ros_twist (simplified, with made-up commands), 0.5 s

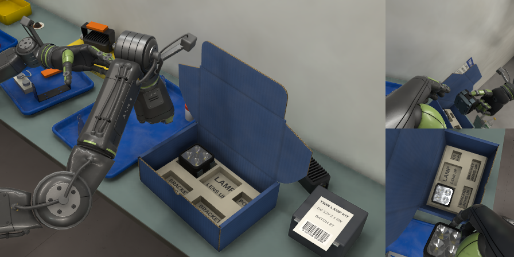R 641 -111 198, 29 72 -64, 2 -67 -74, 40, tips 15 10 125, 16 84 125, 6 45 63, -10 43 56, -22 42 50. L 573 87 187, -15 -99 1, -98 14 -16, 96, tips 15 9 124, 21 -102 125, 4 -102 126, -13 -103 122, -27 -98 105. Base. Camera 223 -862 913, 42 61 -68, 83 -56 1

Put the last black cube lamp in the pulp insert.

right_twist: {linear: {x: 0.061, y: -0.129, z: -0.040}, angular: {x: -0.68, y: -0.13, z: 0.06}}
right_gripper: {position: 0.025}
right_thumb: {thumb_x: 0.004, thumb_y: 0.001, thumb_z: 0.000}
right_index: {index_x: 0.000, index_y: 0.000, index_z: 0.000}
right_middle: {middle_x: 0.000, middle_y: 0.000, middle_z: 0.000}
right_ring: {ring_x: 0.000, ring_y: 0.000, ring_z: 0.000}
right_little: {little_x: 0.000, little_y: 0.000, little_z: 0.000}
left_twist: {linear: {x: -0.005, y: -0.012, z: -0.025}, angular: {x: 0.57, y: -0.29, z: -0.25}}
left_gripper: {position: 0.096}
left_thumb: {thumb_x: 0.000, thumb_y: 0.000, thumb_z: 0.000}
left_index: {index_x: 0.000, index_y: 0.000, index_z: 0.000}
left_middle: {middle_x: 0.000, middle_y: 0.000, middle_z: 0.000}
left_ring: {ring_x: 0.000, ring_y: 0.000, ring_z: 0.000}
left_little: {little_x: 0.000, little_y: 0.000, little_z: 0.000}
cmd_vel: {linear: {x: 0.000, y: 0.000}, angular: {z: 0.000}}
